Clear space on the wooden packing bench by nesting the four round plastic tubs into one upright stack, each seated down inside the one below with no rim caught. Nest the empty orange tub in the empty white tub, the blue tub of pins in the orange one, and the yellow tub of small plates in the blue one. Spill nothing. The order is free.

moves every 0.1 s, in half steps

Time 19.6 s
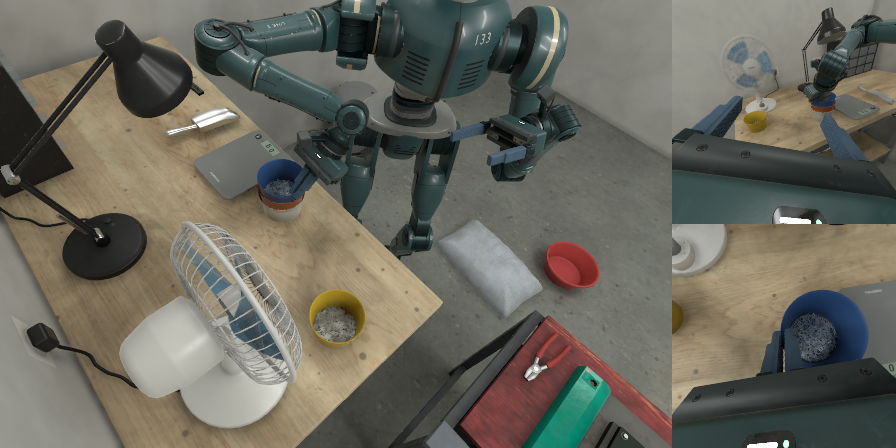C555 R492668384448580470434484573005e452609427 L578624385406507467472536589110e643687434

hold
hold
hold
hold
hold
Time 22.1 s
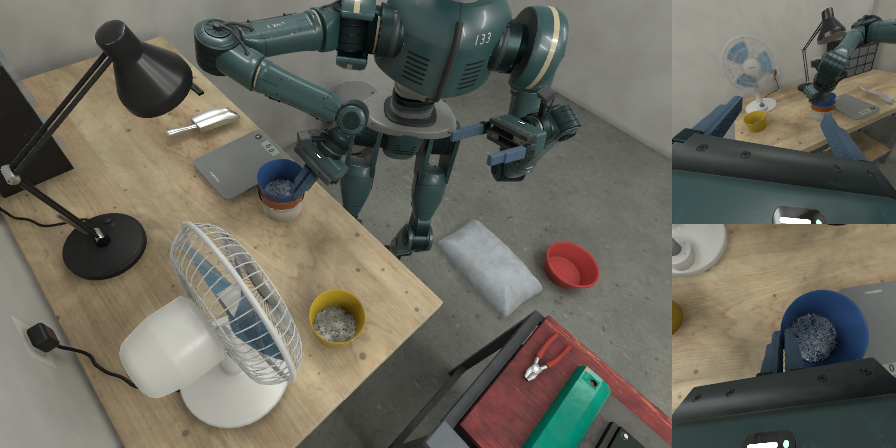C555 R492668384448580470434484573005e452609427 L578624385406507467472536589110e643687434

hold
hold
hold
hold
hold
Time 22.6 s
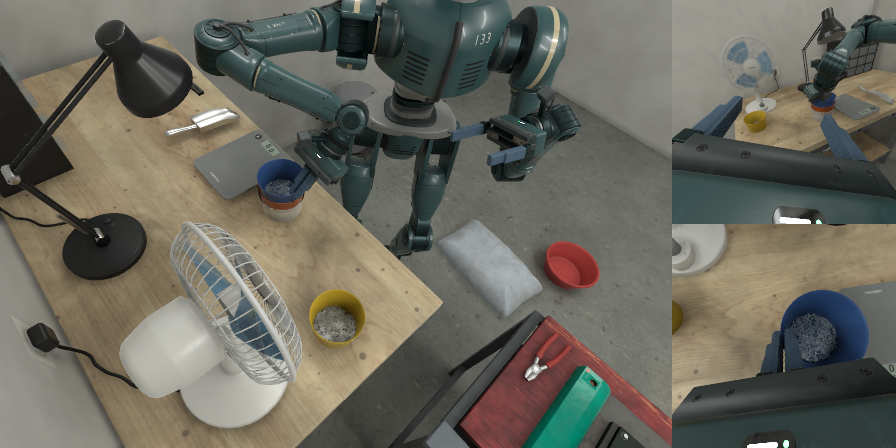C555 R492668384448580470434484573005e452609427 L578624385406507467472536589110e643687434

hold
hold
hold
hold
hold
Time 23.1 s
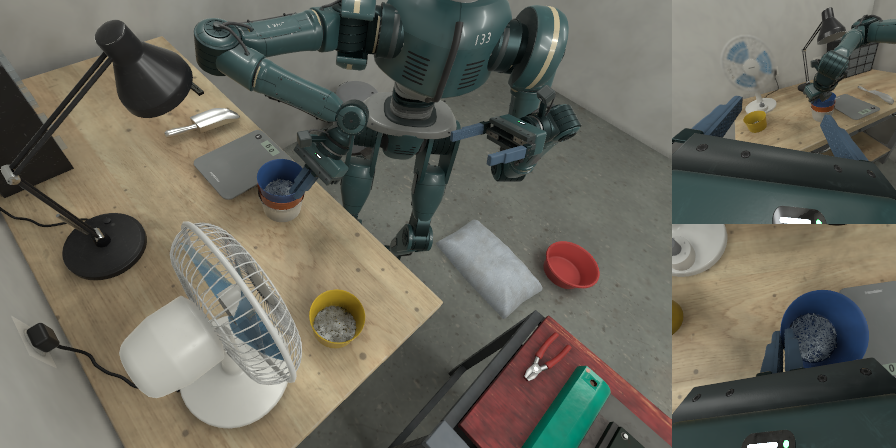C555 R492668384448580470434484573005e452609427 L578624385406507467472536589110e643687434

hold
R500500500500500500515
hold
hold
hold
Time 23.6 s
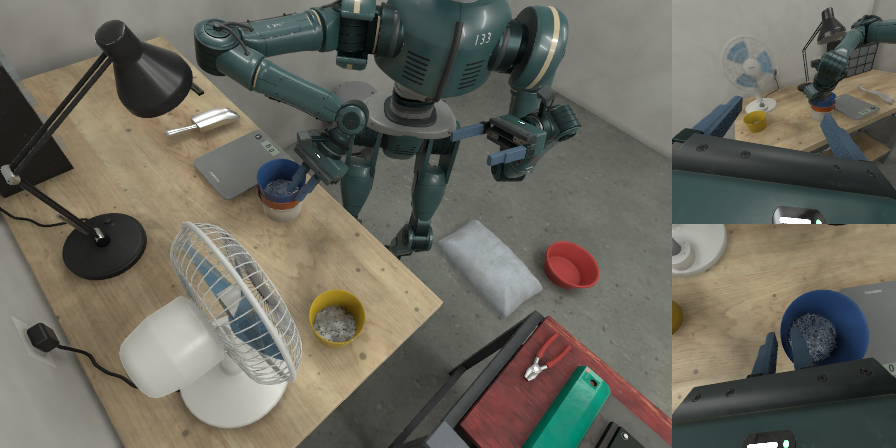C555 R492668384448580470434484573020e452609427 L578624385406507467472536589110e643687434

hold
hold
R506480500500500500509
R514458499500498500516e505474495
R529450476498494500500
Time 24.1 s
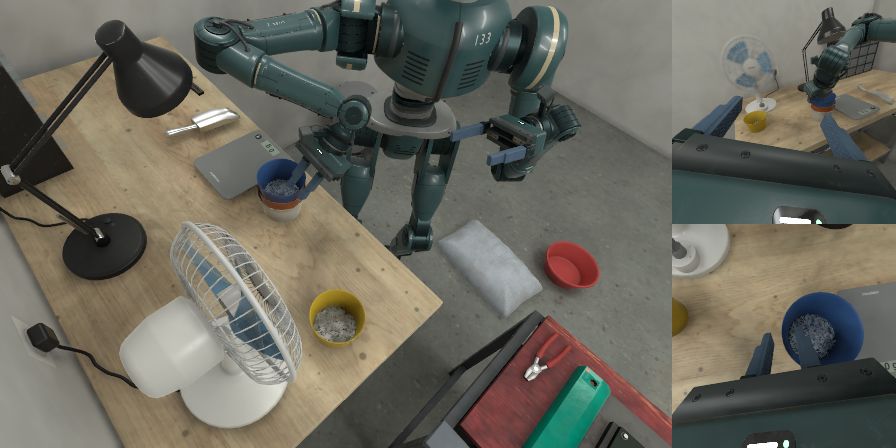C555 R493664384448580470433485573035e453606427 L578624385406507467472536589110e643687434

R540456447498488500500
R546472420498484500500
R548488404496482501500
R547496400496480501500
R549496397496478501500e546492453
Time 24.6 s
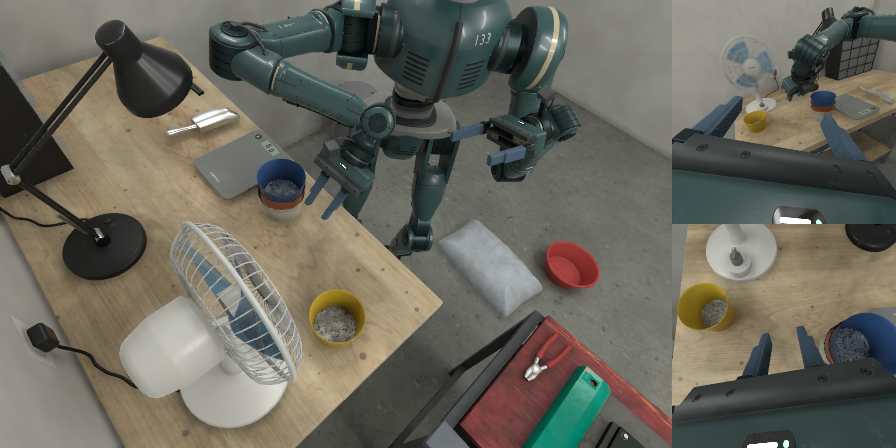C555 R505657362452579461424485563036e463603414 L578624385406507467472536589110e643687434

R549502397496480501500e549492455
R547508398496480501500
R547520400496482501500
R546532402496484499500
R543544409496486499500
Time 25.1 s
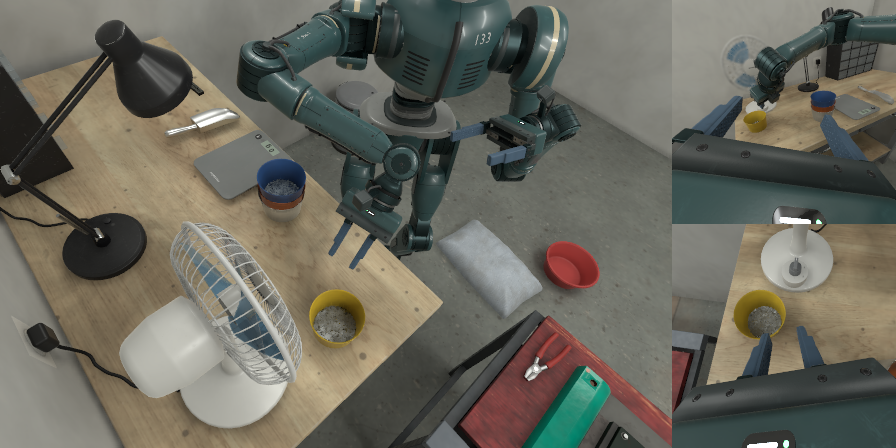C555 R516660338458577452415486551036e478604402 L578624385406507467472536589110e643687434

R542552411496486501500
R539554416498488500500
R534550423498490500500
R525538444498492500500
R514526466498494500500
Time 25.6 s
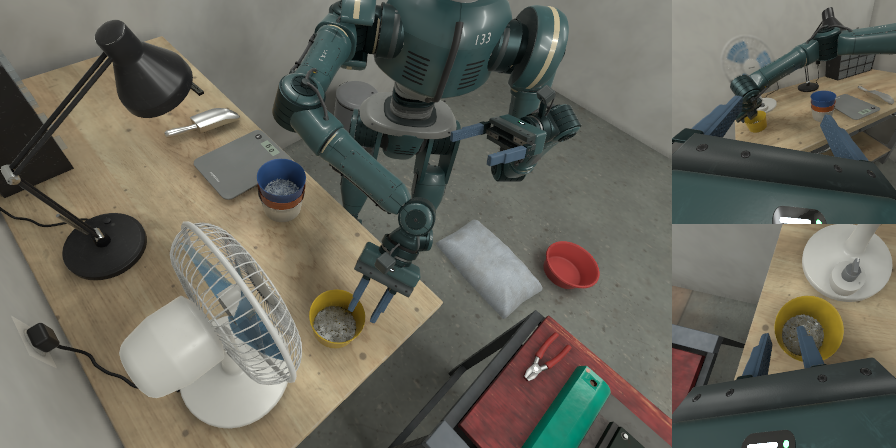C555 R528673314463576446410486541036e494613393 L578624385406507467472536589110e643687434

R508516482
R504508491
hold
hold
hold
hold
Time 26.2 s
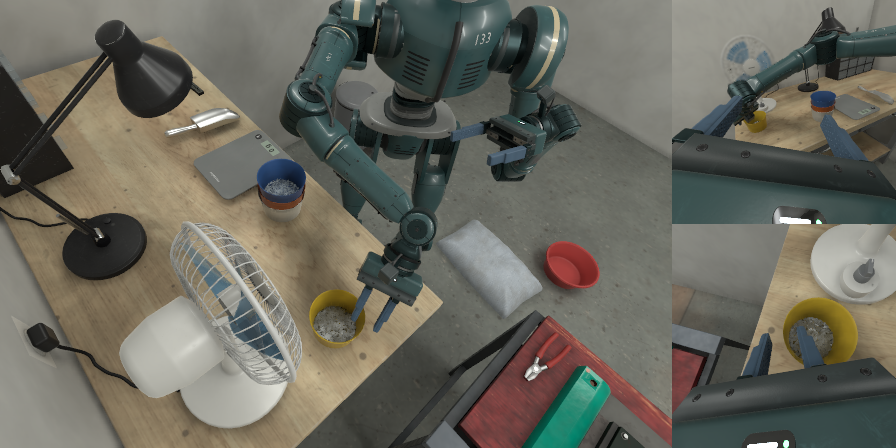C555 R529675312464576445409486540036e497615393 L578624385406507467472536589110e643687434

R495518495500498500494
R490534492500498500485
R488534493
R493522496
R498510499
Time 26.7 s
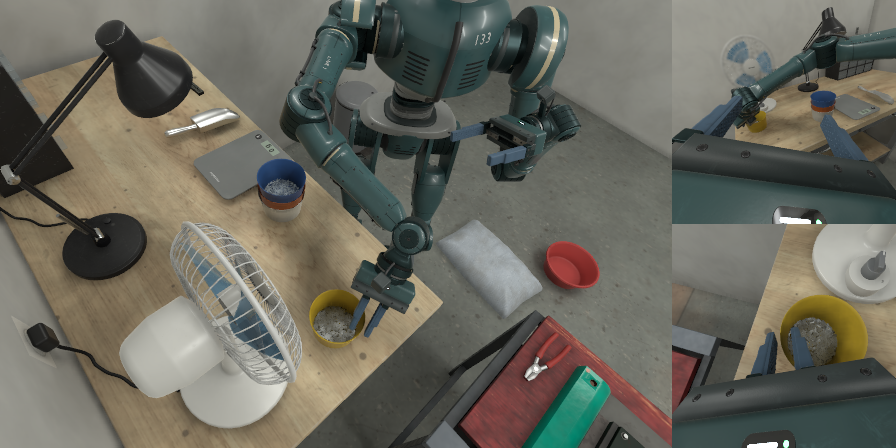C555 R527682310465576445409486539021e497618393 L578624385406507467472536589110e643687434

hold
hold
R500500500500500500479
hold
hold
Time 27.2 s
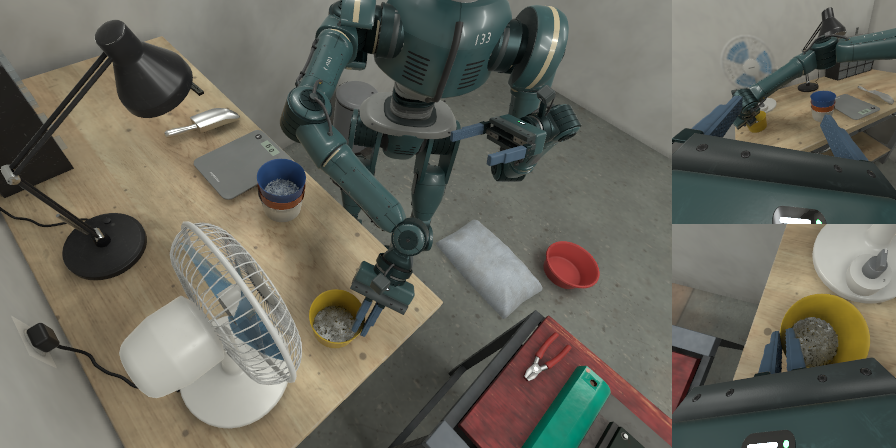C555 R527682310465576445409486539006e497619393 L578624385406507467472536589110e643687434

hold
hold
hold
hold
hold
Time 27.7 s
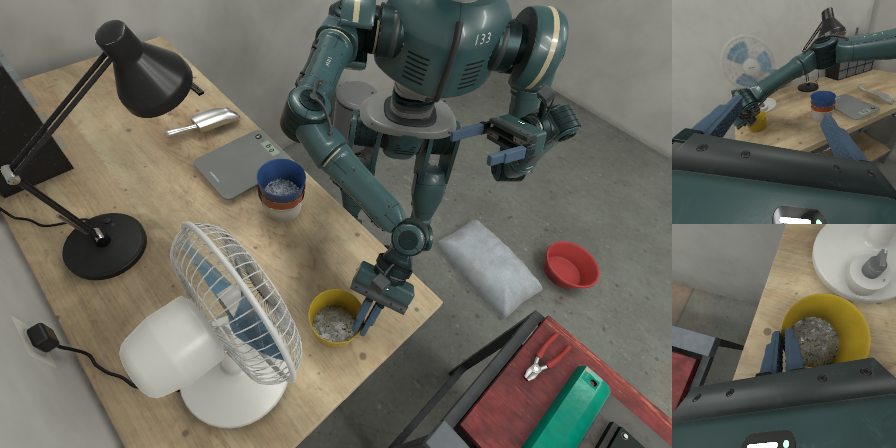C555 R527682310465576445409486539006e497619393 L578624385406507467472536589110e643687434

hold
hold
R499478502
R496454507500502500500
R483436531500506500500e466454513
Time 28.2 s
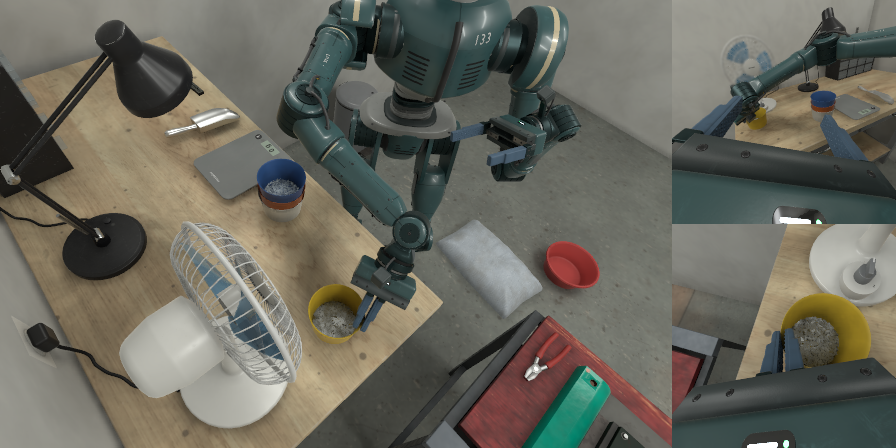C555 R526676312465576445409487540005e495616393 L578624385406507467472536589110e643687434

R471432559500510500500
R456438581500514502500
R452448588500516502500
R452456590502516501500
R452456588502514500500
